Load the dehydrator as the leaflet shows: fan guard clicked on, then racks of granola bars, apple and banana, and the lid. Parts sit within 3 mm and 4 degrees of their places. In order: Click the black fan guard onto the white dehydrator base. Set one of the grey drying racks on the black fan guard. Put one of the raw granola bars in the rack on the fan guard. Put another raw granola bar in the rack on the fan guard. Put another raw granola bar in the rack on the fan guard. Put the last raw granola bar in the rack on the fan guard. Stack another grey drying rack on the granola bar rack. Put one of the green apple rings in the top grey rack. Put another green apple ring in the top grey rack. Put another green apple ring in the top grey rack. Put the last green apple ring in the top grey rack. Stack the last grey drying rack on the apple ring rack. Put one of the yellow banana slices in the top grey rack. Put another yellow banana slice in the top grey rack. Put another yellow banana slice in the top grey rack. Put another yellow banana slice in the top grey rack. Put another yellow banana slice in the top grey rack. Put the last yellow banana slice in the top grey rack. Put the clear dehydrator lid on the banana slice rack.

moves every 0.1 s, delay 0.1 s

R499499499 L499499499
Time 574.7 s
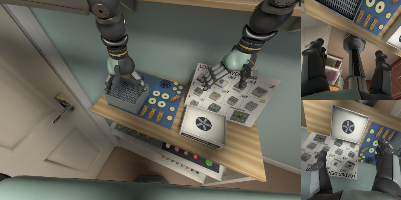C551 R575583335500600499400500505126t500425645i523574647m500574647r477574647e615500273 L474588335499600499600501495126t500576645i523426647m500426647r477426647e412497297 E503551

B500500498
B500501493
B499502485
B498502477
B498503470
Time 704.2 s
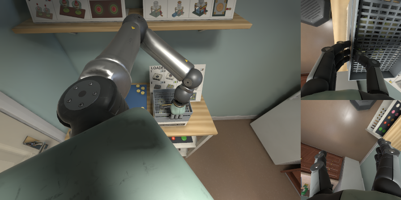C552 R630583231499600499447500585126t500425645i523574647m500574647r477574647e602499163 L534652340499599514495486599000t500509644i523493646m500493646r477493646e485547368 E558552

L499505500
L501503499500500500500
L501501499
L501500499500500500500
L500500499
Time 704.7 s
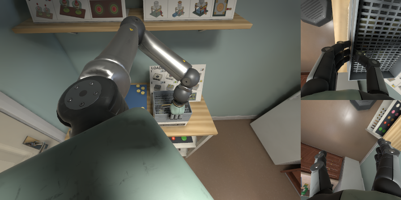C552 R630583231500600499447500585126t500425645i523574647m500574647r477574647e602499162 L535655340499599511496489599000t500509644i523493646m500493646r477493646e482549369 E558552

L499500498499500500500
L498499498498500500500
L498499498497500500500
hold
L500499499499500500500
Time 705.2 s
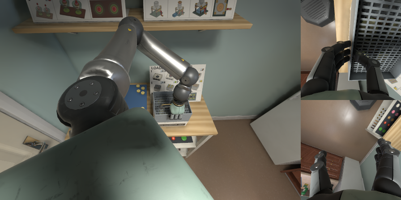C552 R630583231500600499447500585126t500425645i523574647m500574647r477574647e602499162 L534655339499600508496492600000t500509644i523493646m500493646r477493646e481549369 E558552

hold
hold
L499499499500500500500t500473483i500515493m500514493r500516492
Lt500488494i500507497m500506497r500507497
Lt500501500i500500501m500500501r500500501
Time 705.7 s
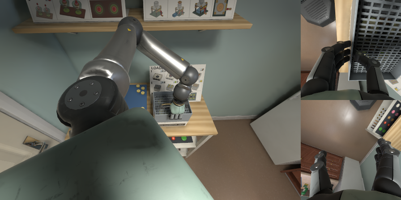C552 R630583231500600499447500585126t500425645i523574647m500574647r477574647e602499162 L535655339499600506496494600000t500509644i523493646m500493646r477493646e480549369 E558552

Li500499500m500499500r500499500
hold
Lt500500499i500499499m500499499r500499499
Lt500501499i500498499m500498499r500498499
Lt500505500i500493500m500494500r500493500
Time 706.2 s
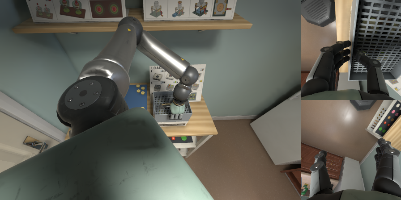C552 R630583231500600499447500585126t500425645i523574647m500574647r477574647e602499162 L535655339499600506496494600003t500512644i523491646m500491646r477491646e480549369 E558552

Lt500506500
Li500496501m500496501
Lt500502500r500499500
L499489499t500500501
L498476499500499500500t500502501i500498500m500497501r500498500
